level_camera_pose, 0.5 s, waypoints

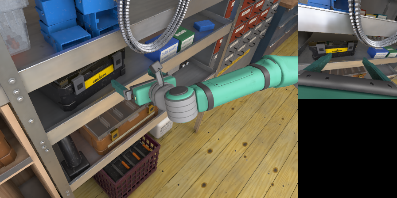R -25 501 593, -46 39 80, 87 0 50, 128. Camera 660, 4 71 70, 100 -6 0
R494625398454539580587500550128

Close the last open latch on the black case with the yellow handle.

done
